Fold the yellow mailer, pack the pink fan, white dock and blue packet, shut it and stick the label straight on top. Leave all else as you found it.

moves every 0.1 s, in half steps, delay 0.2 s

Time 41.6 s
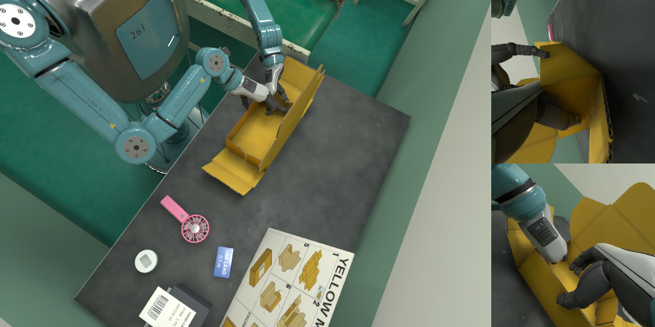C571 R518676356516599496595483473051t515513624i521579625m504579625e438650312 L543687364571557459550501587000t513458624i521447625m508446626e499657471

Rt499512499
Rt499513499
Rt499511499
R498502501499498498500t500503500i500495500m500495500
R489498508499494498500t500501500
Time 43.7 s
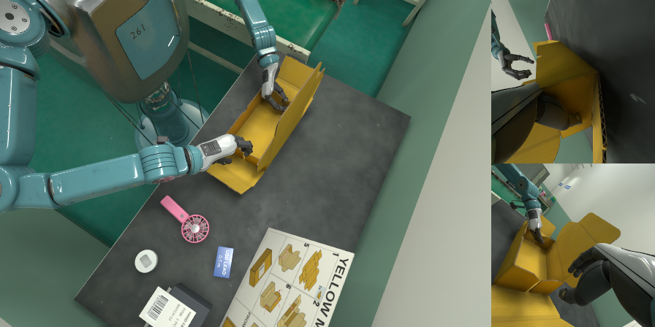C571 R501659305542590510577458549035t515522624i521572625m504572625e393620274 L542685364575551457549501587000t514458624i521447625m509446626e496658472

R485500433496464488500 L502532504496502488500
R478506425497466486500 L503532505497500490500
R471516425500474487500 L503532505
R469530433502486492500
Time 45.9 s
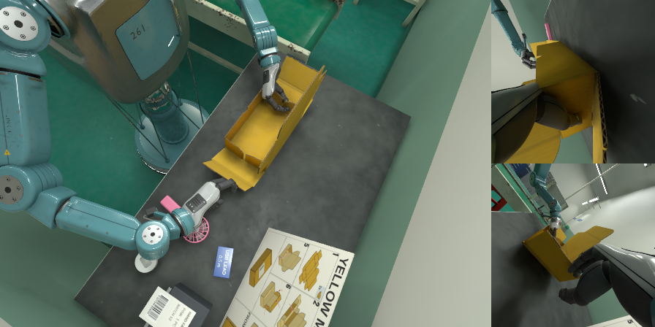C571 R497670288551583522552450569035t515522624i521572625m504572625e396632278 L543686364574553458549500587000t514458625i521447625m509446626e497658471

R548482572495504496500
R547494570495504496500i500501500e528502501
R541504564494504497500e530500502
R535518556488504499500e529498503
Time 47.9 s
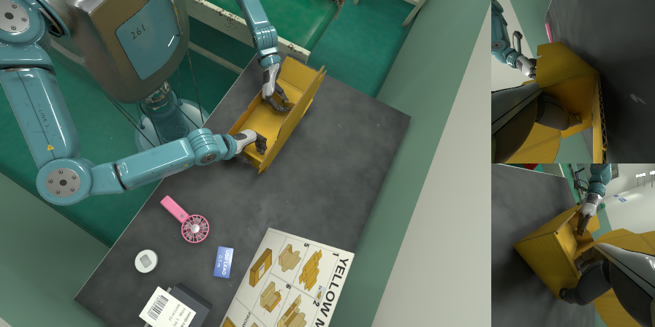C571 R515683317541588476560494580032t515524624i521573625m504569626e418631281 L543686364573553458549501587000t514458625i521447625m509446626e497658471

R497518495496500502500i500501500
R497516495496500500500t500503500
R499510494t499503500m500500501
R500506496t499503500m500500501
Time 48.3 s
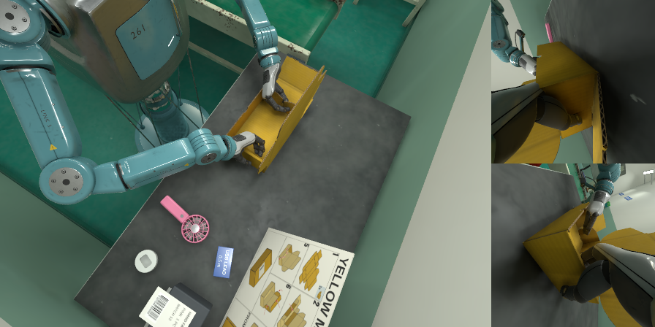C571 R514687316540588473560497580029t516528624i522574625m504571625e417632282 L543686364573553458549501587000t514458625i521447625m509446626e497658471

R500504496t500503500m500499500
Rt500503500m500499499
R500502496504500498500
R500502496506500494500t500503500
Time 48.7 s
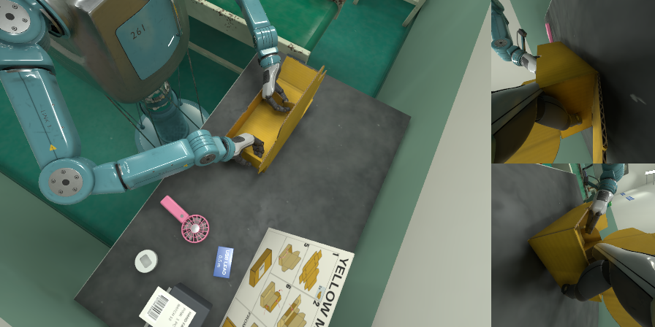C571 R513688316540587472560498580026t515532624i522574625m504572626e417632282 L543686364573553458549501587000t514458625i521447625m509446626e497658471

R500502496510502493500m500499500
R500502496512502489500t500503500m500499500
R502502495514500488500t500503500m500499500
R502502495516500487500t500504498i499496499m500497499
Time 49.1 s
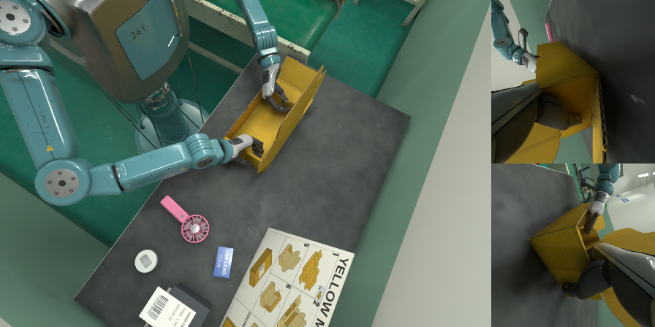C571 R513688315543587477560491579024t515535624i522575625m504573626e413633281 L542686364573553458549501587000t514458625i521447625m509446626e497658471

R501500497516500487500t502516494i499487498m500492498
R500500496514500488500t503527488i499479495m500487496
Rt504529485i499479494m501486495
Rt505529486i499479494m501486495 L503530505
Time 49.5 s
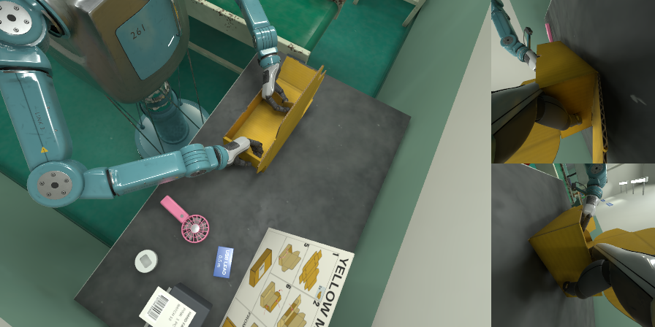C571 R513688315552585486558477578021t515537623i521572625m504573626e410632280 L542686364573553458549501587000t514458625i521447625m509446626e497658472

hold
Rm500488496
R504500503502500499500t504527487m500489497
R504498503504500495500
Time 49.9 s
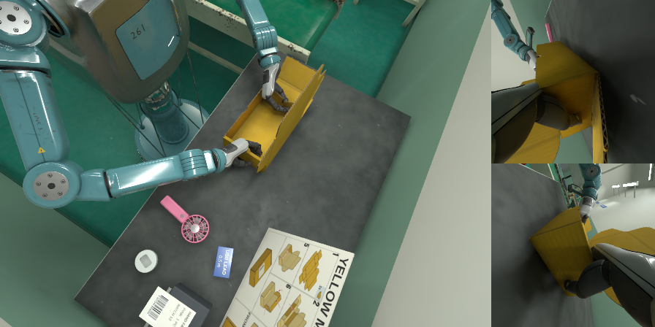C571 R513688314553584488558475577011t515541622i521566624m505568624e410632280 L542686364573553458549501587000t514458625i521447625m509446626e497658472

R502498504507500492500t504527486m500491497e498494496
R501498506509500491500t504526486i500489496m500491497
R503498505509500491500t504527486
hold
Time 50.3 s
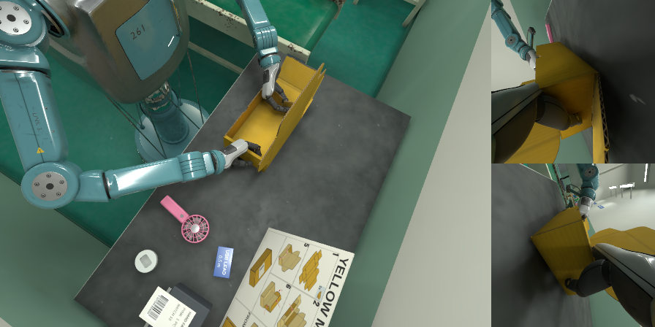C571 R513688314556582490557470576005t515543622i520561623m504565624e409631279 L542686364573553457550501587000t514458625i521447625m509446626e497658472

hold
R501494506
hold
Rt504525487i500490497
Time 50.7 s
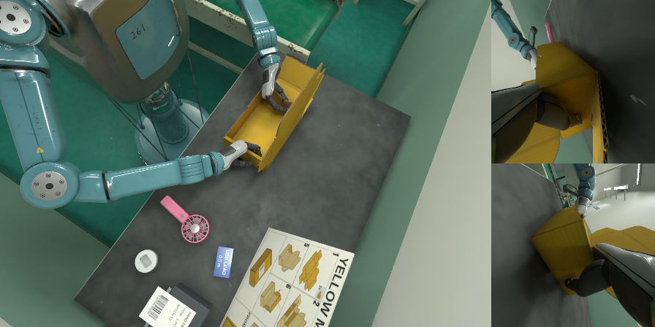C571 R513688314558581491557468575005t515543622i521561623m504565624e409631279 L542686364574553458549501587000t514458625i521447625m509446626e497658472

R499496507497500499500t503520490i500494498m500493497
R500496509490500498500t503517493i500496499m500494498
R499498512486500499500t502514494i500497499m500494498
R500502509483500502500t502512495i500498500m500495498
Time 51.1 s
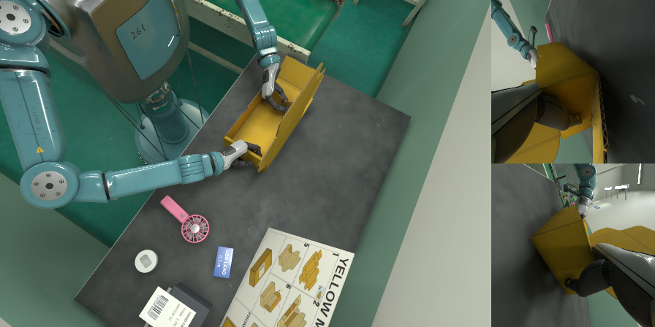C571 R513688314557581488558470576005t515543622i521562623m504566624e409632280 L542686364574553458549501587000t514458625i521447625m509446626e497658472

R502504508478502501500t502512495i500499500
R503506510472502499500
R502510508472502494500t501512496i500498500
R502512508473502492500
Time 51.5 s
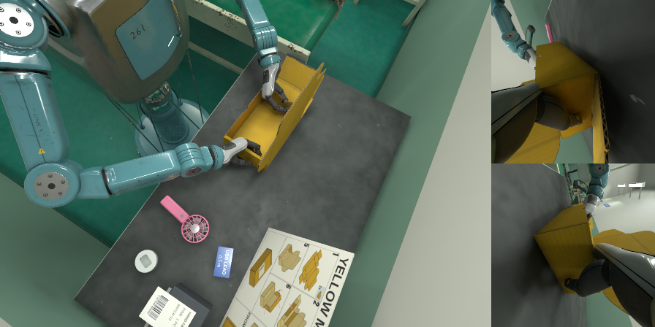C571 R512688314556579475559482579006t516543622i521563624m504565624e407638283 L542686364573553457550501587000t514458625i521447625m509446626e497658472

R502518508476502490500m500496499
R501522506480502488500t499513495m500497499
R499528507484500491500
R498532505t499513495i499497499
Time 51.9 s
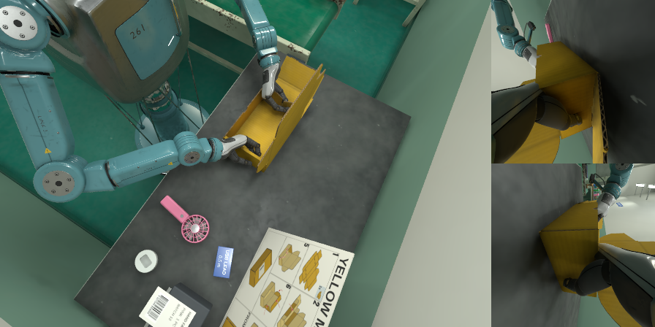C571 R513688314559571462560492579006t518542624i521562624m504564624e405644287 L542686364574553458549501587000t514458625i521447625m509446626e497658471

R500534504m500498500
hold
R499532503
hold
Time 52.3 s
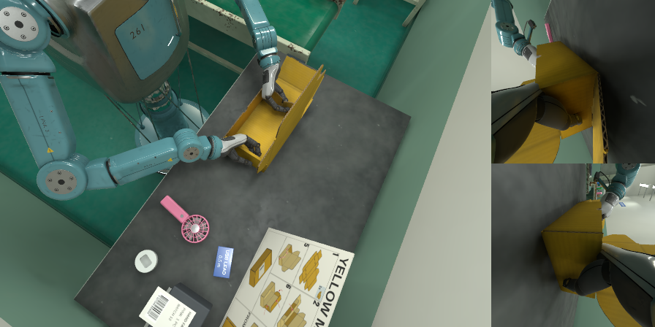C571 R513688315559570460561494579006t517541624i521561624m504563624e406644287 L542686364574553458549501587000t514458625i521447625m509446626e497658471

Lt505468484i499518491m496512493
R499528503492498493500 L503526505497502490500t502485494i499508496m498506497
R499524503493498495500 L505522504500502496500t500501500i501500500m501500500
R499522503494498497500 L505516504499502498500t501501500i501499500m502499500
R499518503495498496500 L504512503501502502500t501501500i501498500m501498500
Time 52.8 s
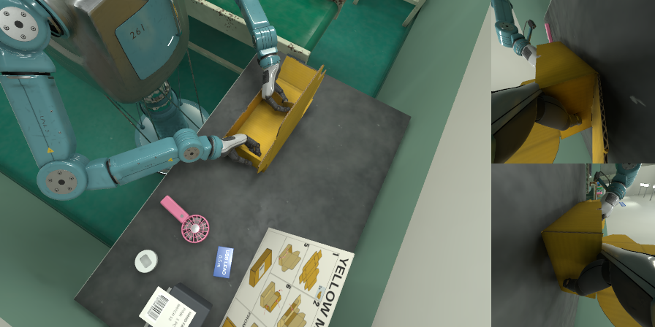C571 R513688315559571460561494579006t517541624i520561624m504563624e406644287 L542686364573555459549500587000t513459625i520446624m507446626e498658471

R499516503 L505506502503502505500t501501500i500497500m501498500
L507500501504502507500t501504499i500495500m501497499
L507472501506500515500t502510499i500489501m499492500
Rt500514495i500496499m500497499 L506436499511500526500t501514499i500484501m498487500
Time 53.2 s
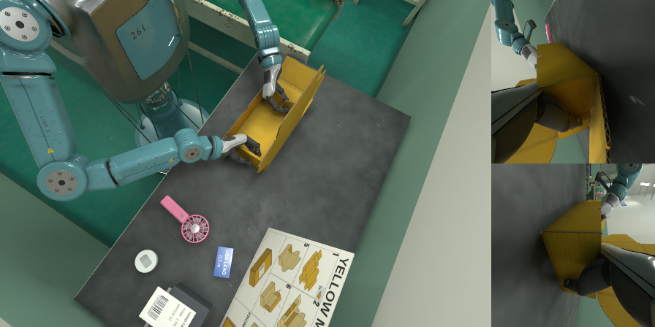C571 R513688315558571461561494579006t516541624i520561624m504563624e406644287 L543687364570560461549499587003t514462625i521445624m509443626e500656471

R498516501t500513495m500496499 L514416506507502535500t501514500i500485501m498489499
Ri500495498 L527416517497502540500t500509500i500492500m497493499e546454505
L538422534488504545500e534458518
L547430545482504548500t500501500m498498500e525462521
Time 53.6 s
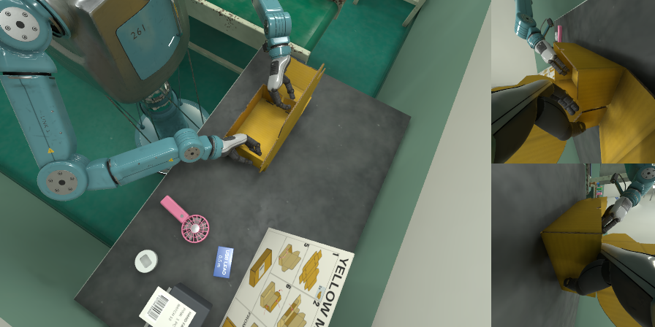C571 R513688315559571461561494579006t517542624i521562624m504564625e406644287 L544674366556575464549505587032t515476624i521429625m507430625e510647470

Ri500495499 L558446562483508550500e518468517
L567466578486512550500
L567484587489512547500
L564496586489512540500
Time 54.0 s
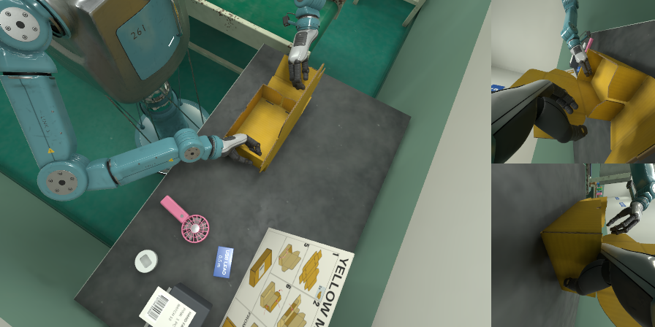C571 R513688315559571461561494579006t517542624i521562624m504564625e406644287 L554661377525585454547531583036t515479624i521428625m505427625e515640473

L555514577492508527500
L544534565494504514500
L526556540
L510572515499500503500
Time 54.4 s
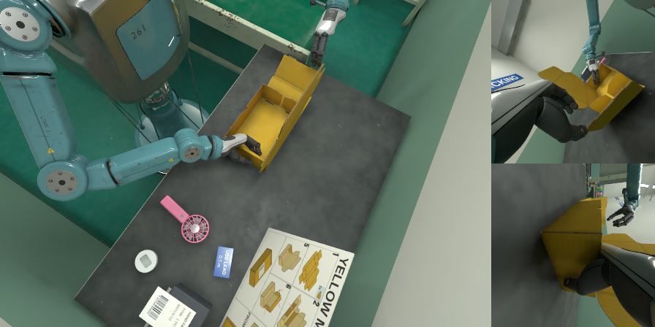C571 R513688315559571461560494579006t517542624i521562624m504564625e406644287 L566661394500584446543549576036t515479624i521428625m505427625e518637470

L500558500
L499528498
hold
L502502499502500499500
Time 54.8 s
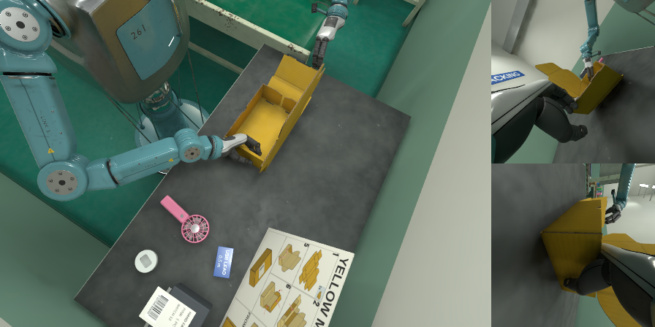C571 R513688315559571461560494579006t517542624i521562624m504564625e406644287 L568672398499583445542551575036t515479624i521428625m505427625e518639467

L501500497
L483494482501496497500
L456486460499492498500
L442478443498492496500e472522533
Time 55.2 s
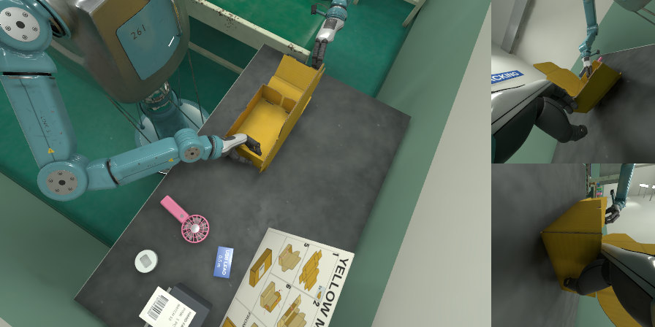C571 R513688315559571461560494579006t517542624i521562624m504564625e406644287 L568672397500584445542550576036t515479624i521428625m505427625e517640468

L445474434498496496500e483514518
L451476429498496496500e489512501
L453480425495496496500e492514489
L454490427496498493500
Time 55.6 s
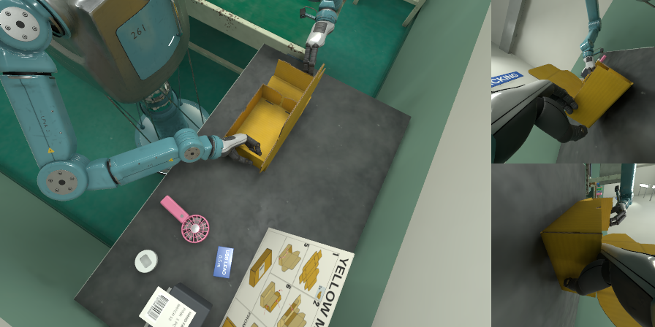C571 R513688315559571461560494579006t517542624i521562624m504564625e406644287 L557667385505583445540549577036t515479624i521428625m504427625e512644472

L457502432498498492500
L464514442502496490500i500499501
L471524454507494487500
L477534465514496484500
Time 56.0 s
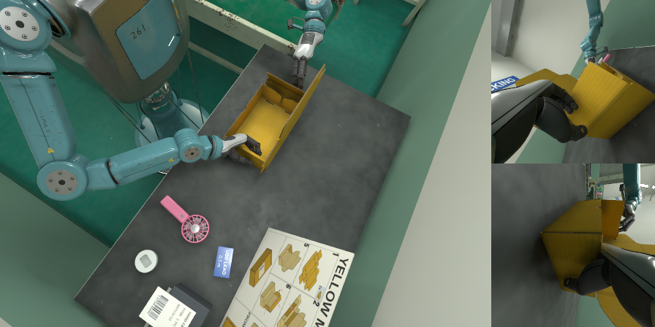C571 R513688315559571461560494579006t517542624i521562624m504564625e406644287 L548666370510582443540549578036t515479624i521428625m504427625e511647469

L483542473521496480500
L488546482526498477500
L491548487526498477500i501499500
L494548489526498477500i501499500
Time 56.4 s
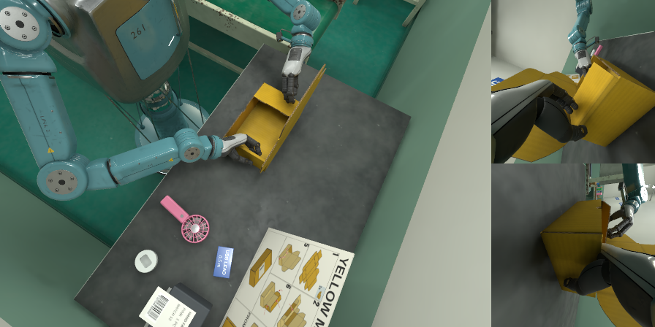C571 R513688315559571461560494579006t517542624i521562624m504564625e406644287 L544673364523586454543534584036t515479624i521428626m504427625e511647466

L494544489529498478500
Rm500495498 L497530495521500484500
L501514497510500493500i500501500
Li500502500
